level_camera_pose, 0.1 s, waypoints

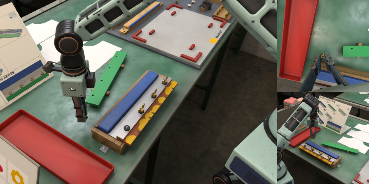R -145 630 530, 1 100 -1, 3 1 100, 14. Base. Camera 1520, 4 70 71, 100 -5 0
R464657382501600499503501600014 B500500500

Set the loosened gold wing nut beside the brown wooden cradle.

R464668382500600499504501600000
